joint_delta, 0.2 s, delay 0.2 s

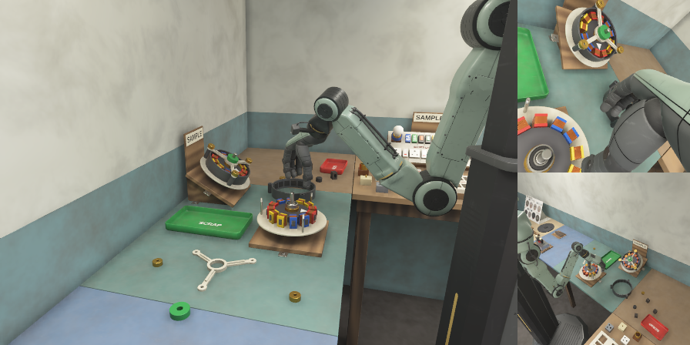R joints -70 5 131 -29 -109 36, 305 371 153, -2 0 -100, 96 29 -2, 79, tips 19 8 149, 28 104 150, 5 108 150, -16 109 146. Torso joints 654. Base. Camera -690 608 512, 94 -11 -32, -12 -99 0

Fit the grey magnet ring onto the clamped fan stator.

R659561393593543440469t500516500i500483500m500482500r500482500
